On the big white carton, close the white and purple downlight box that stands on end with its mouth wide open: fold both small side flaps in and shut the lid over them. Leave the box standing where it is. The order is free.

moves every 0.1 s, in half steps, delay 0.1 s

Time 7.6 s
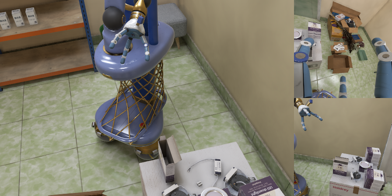C545 R474674480476550417404502529142t500418647i571541647m429541647e466608602

hold
R507506492502498499500
R516514478504496500500
R530528459509492500500
R546544442512486498500
R555556428517482498500
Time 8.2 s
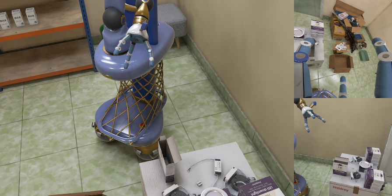C545 R481680471481555419403501523142t500418647i571541647m429541647e465603586

R559556423516482496500
R560556421515482494500e402514301
R562560420515480494500
R564564423514480497500
R559564423514480497500
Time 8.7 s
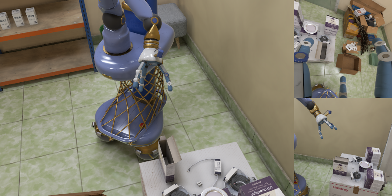C545 R497697450495568427400500507142t500418647i571541647m429541647e446609536

R557566424516480496500
R558566426516482496500
R558568426516480496500
R556570427516480496500
R554572426514482497500
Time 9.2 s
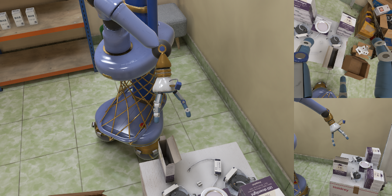C545 R513717430508580440400503491142t500418647i571541647m429541647e447631508

R555574428513482495500
R550574433513482495500
R545568440512484496500
R537554454510486497500
R524538469506490499500
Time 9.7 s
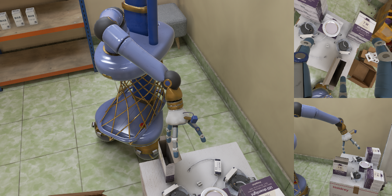C545 R526736413518587454403507477142t500418647i571541647m429541647e455657493

R511520483502494499500
R506506494
hold
hold
hold
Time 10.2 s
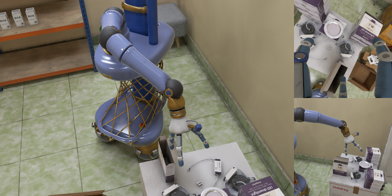C545 R528739411519587455404508474142t500418647i571541647m429541647e457662492

hold
R500508479497500499500
R500520457
R499544451496500500500
R499560455494500501500
R499558469
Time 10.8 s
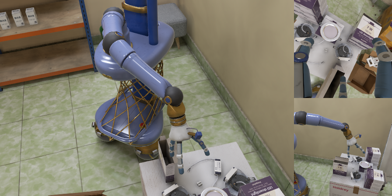C545 R528746402519586453404507474142t500418647i571541647m429541647e463673490

R501546486497500499500
R499532503
R498520513
R496508518500500500500
R494502523503500501500
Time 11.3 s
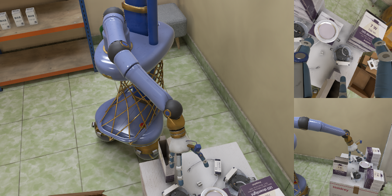C545 R527756401519586452404507474142t500418647i571541647m429541647e463677489

R493500526504500500500
R495502525504500500500
R494504523504500503500
R493506524504500503500
R493498529504500500500
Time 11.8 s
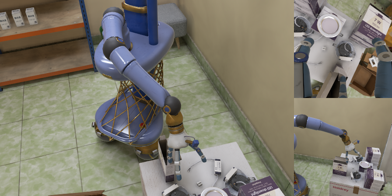C545 R526757408518587455404507474142t500418647i571541647m429541647e459672489

R492490536507500501500
R490484553508500502500
R486478571511500503500
R482480582513500502500
R481486585513500502500
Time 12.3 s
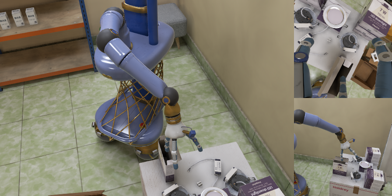C545 R523753423517590460403507475142t500418647i571541647m429541647e452659492

R481498580512500505500e473466512
R483508570511500503500
R489522551510500502500
R493528533
R499526512
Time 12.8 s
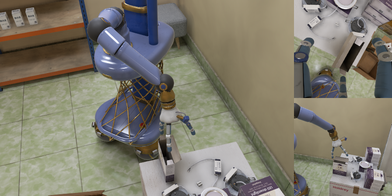C545 R518755441515593468403507476142t500418647i571541647m429541647e447654494

R503518494
R504508482500500500500
R503500476497500499500
R507496474
R507498474496500500500
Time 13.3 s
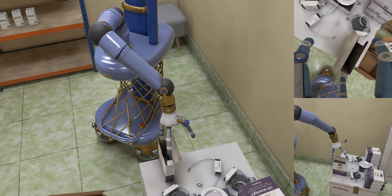C545 R519758438515593467403507476142t500418647i571541647m429541647e449658492

R505502479
R502502483497500499500t500501500
R493498486501500497500t500504501i495497502m505497502
R482494491504500498500t500502500i498499500m502499500
R466498495506498499500t500502501i497498501m503498501
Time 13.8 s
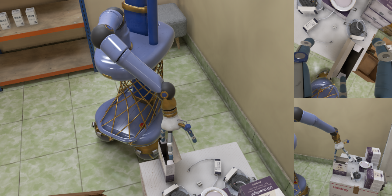C545 R519759433516593467403508476142t500421647i569540648m431540647e448660492

R456506498507498501500t500503501i496498501m504498501
R456526503509500500500t500502499i499499499m502499499
R464544505509500500500t500501500i498499501m502499501
R478550505509500500500t500499499i502501499m498501499
R493548504506500499500t500501500i500500499m500500499
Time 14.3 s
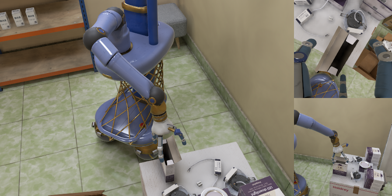C545 R509764433516595473404509475136t500423647i566538648m435538648e441663491

R501536502504500498500t500504501i495497501m505497501
R504522503t500502499i499499499m501499499
R503510501t500503500i498499501m502499501
R502502499501500502500t500499499i502501499m498501499
Rt500499500i501501499
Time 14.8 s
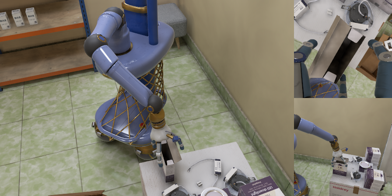C545 R509773434517596477404511476131t500426647i564537648m437537648e442670490

hold
Rt500503500i499500500m501500500
R501500502501498497500t500506500i496498500m503498500
R502502504t500508500i494496500m506497500
R501500502503498496500t500508500i492495500m509495500
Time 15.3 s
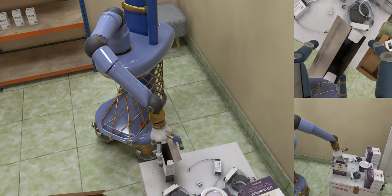C545 R509773434518596478404512475124t500431647i560535647m439535647e441670490

R500496500504498495500t500501501i497498501m503498501
R497494499504498491500t500496500i499500500m500500499
R497494499505498488500t500501499i497498499m502498499
R495494498506496486500t500509499i493496499m508496499
R493494499505496484500t500503500i498499500m503498500
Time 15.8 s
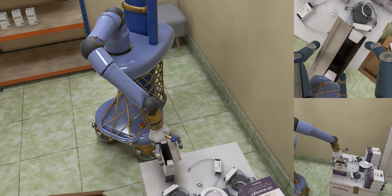C545 R509771434527595483406522473110t500436647i554531647m446531646e435673490

R493494499505496484500t500505501i495497501m506497501
R495494498508496485500t500501500i496498500m504498500
R495496498508496485500t500507500m504498500
R495496498506496486500t500510500i497498500m503498500
R495494498504498486500t500498500i496497500m504497500
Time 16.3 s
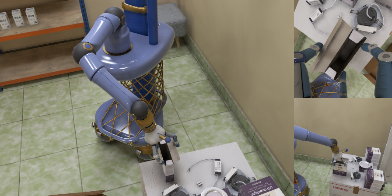C545 R508770434540591489411535472099t500442647i549529647m451529647e428679491

R493496499502498487500
R493496499502498487500i496498500m504498500
R495496498502498487500i496498500m504498500
R495498498502498490500i496498500m504498500
R495498498501498493500i494496500m506496500
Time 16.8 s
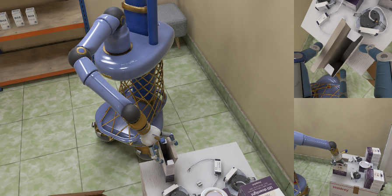C545 R506769434551586493417547471091t500438647i543525647m457525647e420686493

R495498498502498495500i496497500m504497500
R495498498502498495500i494497500m506497500
R495498498i495498500m504498500
R495500498501500497500i494497500m506497500
R497500499m505497500
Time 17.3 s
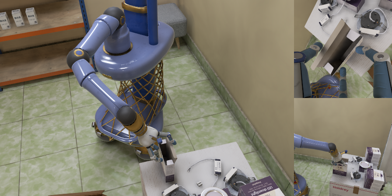C545 R505769433554584494419551470080t500438647i535521647m464521647e418689494

R497498499i494496500m506496500
R495498498499500503500
R495498498i495497500m505497500
R496498500498502505500i495497500m505497500
R496498500498502505500i495497500m505497500
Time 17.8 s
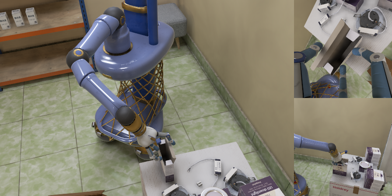C545 R504768433552585493418548471068t500438647i528516647m472516647e418687494

R497500499499500503500i495497500m505497500
R500500500t500508500i496498499m504498499
Rt500511500i495497498m505497498
Rt500510500i495497498m505497498
Rt500506500
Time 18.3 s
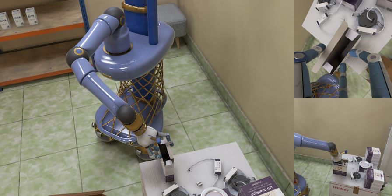C545 R503768433551586493417547470050t500448647i521512645m479512645e419687494

Rt500501499i502501501m498501501
Rt500505500
Rt500510500
Rt500512500
Rt500512500
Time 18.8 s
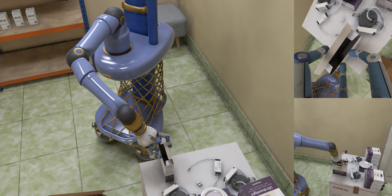C545 R503768433551586493417547471047t500457647i522513646m478513646e419687494

Rt500512500
Rt500506500
Rt500502499i496497499m505497499
Rt500503500i501500501m500500501
Rt500503500i499499500m501500500
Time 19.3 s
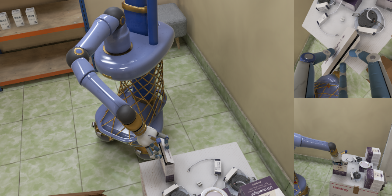C545 R503768433551586493417547471036t500469646i521512646m480512646e419687494

Rt500506499i496498499m503498499
Rt500503500i501501500m498501500
hold
hold
hold
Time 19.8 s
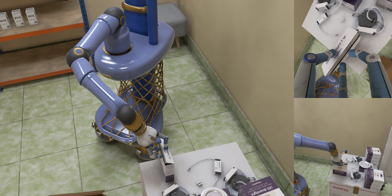C545 R503768433551586493417547471035t500474647i522512646m478513646e419687494

R499504498
R497508499
hold
hold
hold
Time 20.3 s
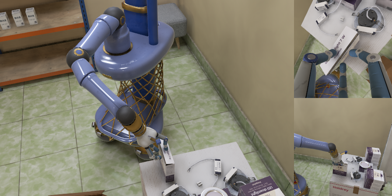C545 R503769433551585493417547471036t500474647i522513646m477513646e419687494

R500504500
R500510500
R498510501
R497508499
hold
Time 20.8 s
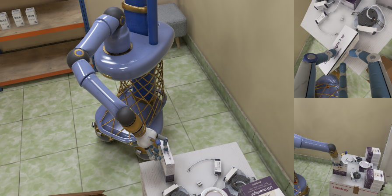C545 R503771433552585493417548471036t500473647i522513646m477513646e419688494

hold
hold
R500486500
R501470502499500503500t500498500i503502500m497502500
R502456504496502509500t500492500i508505500m492505500
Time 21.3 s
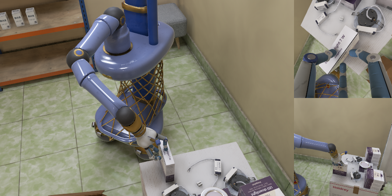C545 R503769433551586493417547471036t500473647i522513646m477513646e418688494

R500450504492506515500t500486500i512507500m488507500
R500440509489508522500t500484500i515509500m486508500
R499432512488510524500t500483500i516509500m485509500
R496432518486510525500t500483500i516509500m484509500
R495434525486510525500t500483500i516509500m484509500
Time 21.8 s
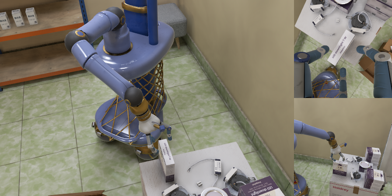C545 R502751435532592479407526473085t500449647i544525647m457525647e423661496

R492438532488510524500t500483500i516509500m484509500
R490448537490508523500t500483500i516509500m484509500
R490464532491506518500t500482500i516509500m484509500
R493478524495504512500t500489500i512507499m488507499
R497490511498502505500t500493500
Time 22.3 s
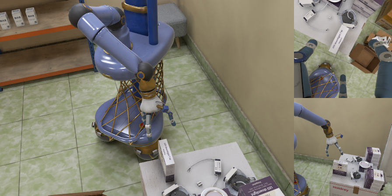C545 R499739443514594468403507479142t500421647i569540647m431540647e430641503

R499498503499502503500t500495499
R500500500t500498499i501501500m499501500
hold
hold
hold
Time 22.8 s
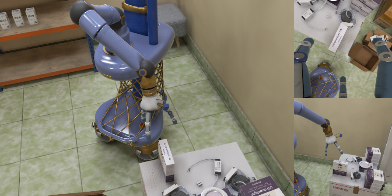C545 R499739443512594468402506479142t500418646i571541646m429541646e431640503

hold
hold
hold
hold
hold
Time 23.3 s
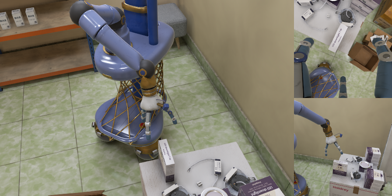C545 R499739443512594468402506479142t500418646i571541646m429541646e431640503

done
